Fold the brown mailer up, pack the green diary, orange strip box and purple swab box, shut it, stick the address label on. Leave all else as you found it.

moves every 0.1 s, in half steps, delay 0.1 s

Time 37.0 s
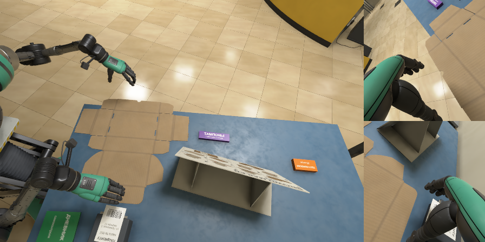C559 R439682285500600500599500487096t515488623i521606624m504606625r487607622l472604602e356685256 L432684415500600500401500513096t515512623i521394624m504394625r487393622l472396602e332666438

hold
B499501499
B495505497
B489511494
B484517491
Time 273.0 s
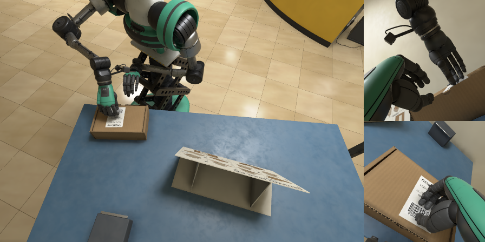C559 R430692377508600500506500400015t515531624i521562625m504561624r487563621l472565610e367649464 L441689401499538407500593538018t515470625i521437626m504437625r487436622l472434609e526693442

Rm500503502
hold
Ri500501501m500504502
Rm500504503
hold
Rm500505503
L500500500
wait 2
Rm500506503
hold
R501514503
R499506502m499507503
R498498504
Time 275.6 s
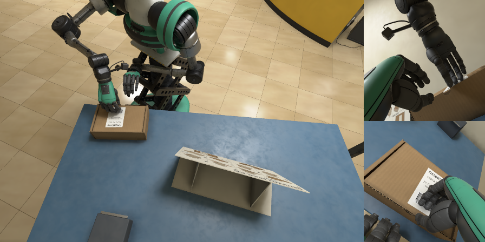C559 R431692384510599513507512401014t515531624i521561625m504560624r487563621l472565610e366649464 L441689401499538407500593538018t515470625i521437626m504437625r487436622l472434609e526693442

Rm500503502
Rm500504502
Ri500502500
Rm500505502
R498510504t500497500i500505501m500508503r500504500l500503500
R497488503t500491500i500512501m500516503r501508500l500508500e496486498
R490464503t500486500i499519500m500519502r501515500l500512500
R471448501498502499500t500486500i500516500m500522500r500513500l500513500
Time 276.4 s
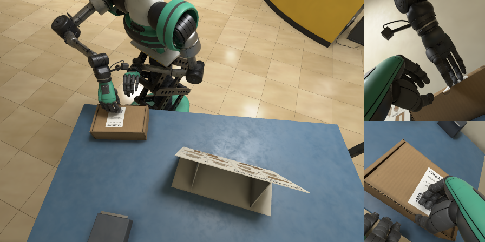C559 R430690384510599514507513401029t515526624i521570626m504571626r488568621l472571610e365646464 L441689401499538407500593538018t515470625i521437626m504437625r487436622l472434609e526693442

R449450508496502498500i500507500m500508499r499509500
R424456512496504498500m500500499
R405464516495504496500i500498500m500495500
R398466517494504498500m500497500
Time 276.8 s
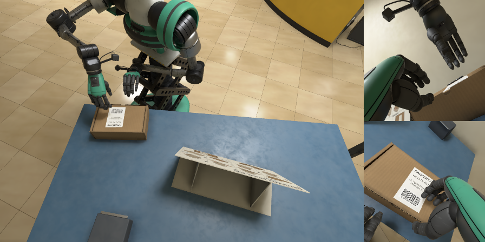C559 R418680386511599511505510401051t515515624i521580625m504582625r487580621l472581610e358643474 L441689401499538407500593538018t515470625i521437626m504437625r487436622l472434609e526693442

R398466517494506498500
R399466515493506497500e469480565
R399466515493506497500
R399464515494506498500
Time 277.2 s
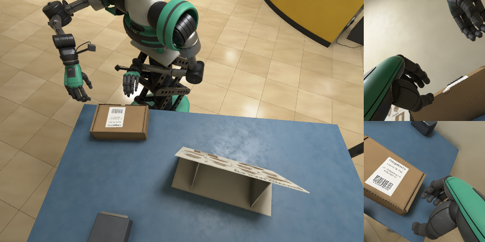C559 R396673389514599505502505400050t515514624i521579625m504580625r487580621l472581610e351640488 L441689401499538407500593538018t515470625i521437626m504437625r487436622l472434609e526693442

R405468516494504498500
R440480510
hold
R500500500
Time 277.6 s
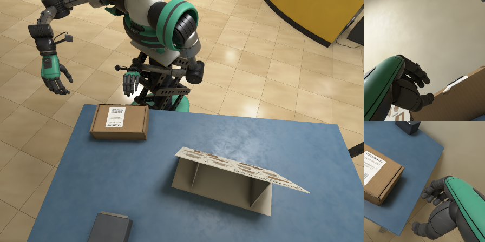C559 R380667392515599501499501400050t515514624i521579625m504580625r487580621l472581610e350638495 L440689401499538407500593538018t515470625i521437626m504437625r487436622l472434609e526693442

hold
hold
R500500500
L500494506t500504499i500495500m500495500r500495500l500495500e498500495
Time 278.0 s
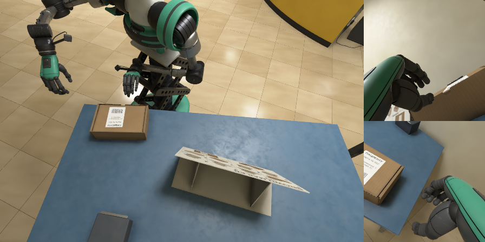C559 R380667392515599502499502400050t515514624i521579625m504580625r487580621l472581610e350638495 L441689401499538407500593538018t515470625i521437626m504437625r487436622l472434609e526693442

L500484515t500510499i500490500m500489500r500489500l500490500e496502494
L500484515t500515500i500485500m500485500r500489500l500487500e497502497
L501490509r500489500l501489500
hold
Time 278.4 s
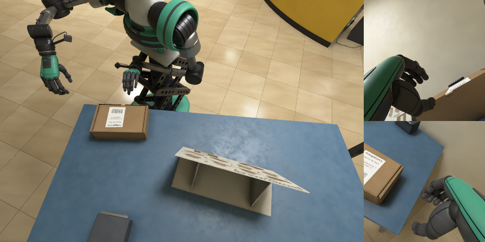C559 R380667392515599502499502400050t515514624i521579625m504580625r487580621l472581610e350638495 L441686403499538407500593538046t515484625i521422626m504423625r487424622l472420610e525693442

L500500500
hold
Le497502490
Le492504471
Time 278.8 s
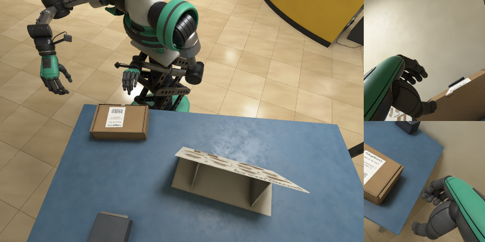C559 R380667392515599502499502400050t515514624i521579625m504580625r487580621l472581610e350638495 L441687403499538407500593538050t515486625i521421626m504421625r487420622l473418610e525693441

Le489504457
hold
Le495502485
hold
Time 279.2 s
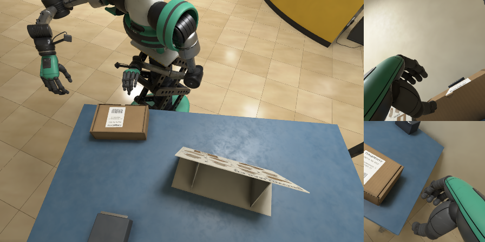C559 R380667392515599502499502400050t515514624i521579625m504580625r487580621l472581610e350638495 L441687403499538407500593538050t515486625i521421626m504421625r487420622l473418610e524694435

hold
hold
B498499500
B492494500
B483487500
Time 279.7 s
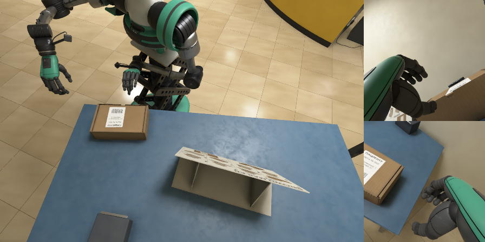C559 R380668392515599502499502400050t515514624i521579625m504580625r487580621l472581610e350638496 L441687403499538407500593538050t515486625i521421626m504421625r487420622l473418610e524694436

B473481500
B466476501
B463474501
B463474500
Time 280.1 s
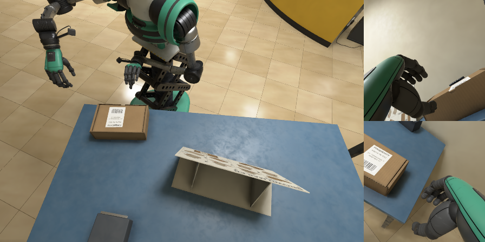C559 R381667407515599502500502400050t515514624i521579625m504580625r487580621l472581610e351638512 L442687419499538407500593538050t515486625i521421626m504421625r487420622l473418610e525694453

B466476500
B473481501
B483488501
B493495500
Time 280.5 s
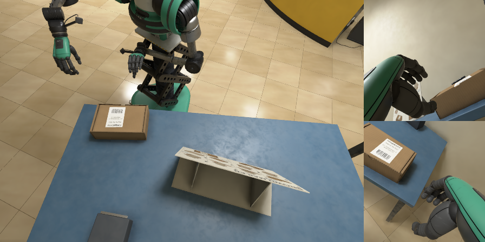C559 R383667424515599501500501400050t515514624i521579625m504580625r487580621l472581610e352638526 L444686435500537407500593537050t515486625i521421626m504421625r487420622l473418610e526694467

hold
hold
hold
hold
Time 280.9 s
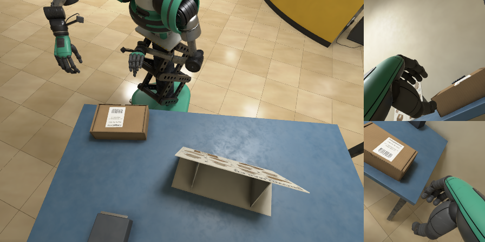C559 R383668423515599502500502400050t515514624i521579625m504580625r487580621l472581610e352638527 L444687435500538407500593538050t515486625i521421626m504421625r487420622l473418610e526694467

hold
hold
hold
hold
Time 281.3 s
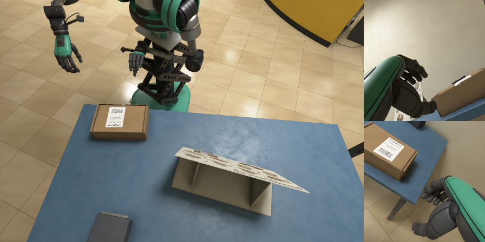C559 R383667424515599502500502400050t515514624i521579625m504580625r487580621l472581610e352638527 L444687436500538407500593538050t515486625i521421626m504421625r487420622l473418610e526694467

hold
hold
hold
hold
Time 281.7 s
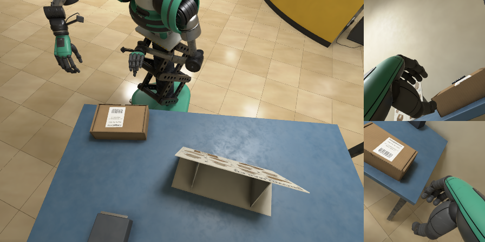C559 R383667424515599502500502400050t515514624i521579625m504580625r487580621l472581610e352638527 L444687436500538407500593538050t515486625i521421626m504421625r487420622l473418610e526694467

hold
hold
hold
hold
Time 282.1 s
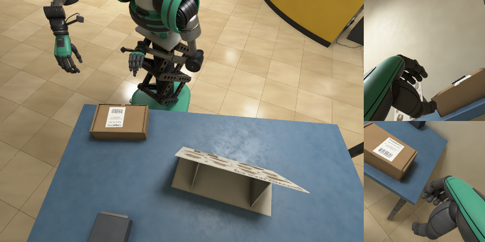C559 R383667424515599502500502400050t515514624i521579625m504580625r487580621l472581610e352638527 L444687435500538407500593538050t515486625i521421626m504421625r487420622l473418610e526694467

hold
hold
hold
hold
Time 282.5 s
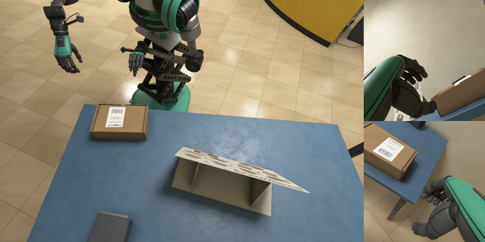C559 R383667424515599502500502400050t515514624i521579625m504580625r487580621l472581610e352638527 L444687435500538407500593538050t515486625i521421626m504421625r487420622l473418610e526694467

done
